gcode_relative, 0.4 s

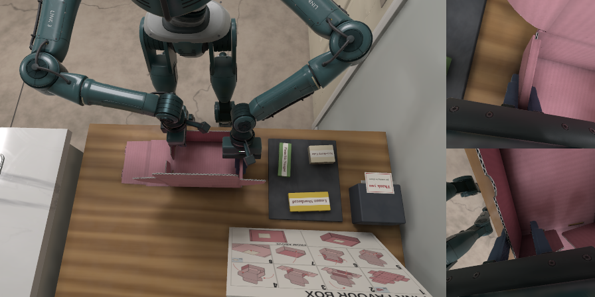R 398 23 49, -1 1 -100, 100 2 -1, 34. L 488 208 23, 44 1 -90, 2 -100 0, 9. Base. Camera 724 186 920, -32 -4 -95, -5 100 -3

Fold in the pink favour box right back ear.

T1 G91 G1 X3.4 Y-39.0 Z9.6 A0.0 B0.0 C0.0 S38.3
T2 G91 G1 X0.0 Y0.0 Z0.0 A0.0 B0.0 C0.0 S0.0
